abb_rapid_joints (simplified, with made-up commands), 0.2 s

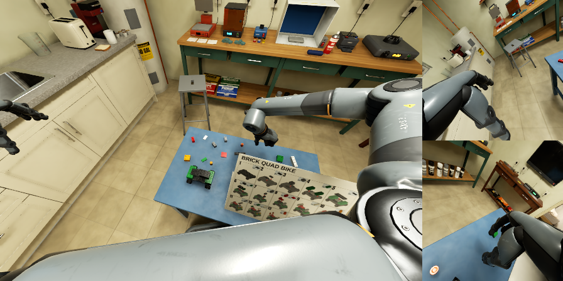R joints 73 65 -100 93 -116 84 -36, 495 -326 121, 2 0 -100, -4 -100 -1, 25, tips 17 17 123, 26 75 125, 6 44 75, -13 40 67. L joints -5 55 39 128 65 -98 12, 434 471 413, 1 0 -100, -100 0 -1, 96, tips 17 13 122, 29 -106 123, 6 -107 125, -18 -107 121. Torso joints 735. Base. Head -7 55. Camera 122 -9 719, 57 -7 -82, -13 -99 0
T_ROB_R: MoveAbsJ [73.5,64.5,-99.9,92.7,-115.5,84.1,-35.7], v10, fine, tool0;
T_ROB_R: g_MoveTo 25.1;
T_ROB_R: Set_thumb [17.1,17.5,123.4];
T_ROB_R: Set_index [26.0,74.6,124.9];
T_ROB_R: Set_middle [5.6,43.6,74.5];
T_ROB_R: Set_ring [-13.1,39.9,66.5];
T_ROB_L: MoveAbsJ [-5.3,54.6,38.8,128.1,65.5,-98.0,11.5], v10, fine, tool0;
T_ROB_L: g_MoveTo 96.0;
T_ROB_L: Set_thumb [16.9,12.7,122.0];
T_ROB_L: Set_index [29.1,-106.0,123.5];
T_ROB_L: Set_middle [5.6,-106.9,124.6];
T_ROB_L: Set_ring [-18.0,-107.0,121.0];
Set_torso [735.0];
Set_base [0.0,0.0,0.0];
Set_head [-7.3,54.6];

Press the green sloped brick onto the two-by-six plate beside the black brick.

T_ROB_R: MoveAbsJ [70.8,69.3,-98.9,86.9,-110.7,83.9,-35.6], v400, fine, tool0;
T_ROB_R: g_MoveTo 26.6;
T_ROB_R: Set_thumb [17.3,16.2,123.5];
T_ROB_R: Set_index [26.6,75.9,125.0];
T_ROB_R: Set_middle [5.6,43.7,74.2];
T_ROB_R: Set_ring [-13.1,40.0,66.1];
T_ROB_L: MoveAbsJ [-5.4,54.6,38.9,128.1,65.4,-98.0,11.6], v10, fine, tool0;
